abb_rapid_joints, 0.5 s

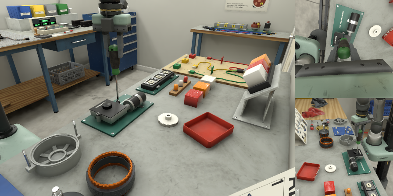R joints -63 18 -10 71 3 91 122, 331 421 230, 0 0 -100, 93 36 0, 31. Torso joints 365. Base. Camera 784 -44 415, -50 72 -48, 82 57 0
MoveAbsJ [-62.9,18.1,-10.4,70.9,3.1,91.3,122.1], vmax, fine, tool0;
g_MoveTo 31.0;
Set_torso [365.1];
Set_base [0.0,0.0,0.0];

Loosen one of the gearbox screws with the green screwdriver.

MoveAbsJ [-59.5,17.5,-5.3,72.6,1.6,89.9,92.9], vmax, fine, tool0;
g_MoveTo 21.5;
Set_base [0.0,0.2,0.0];
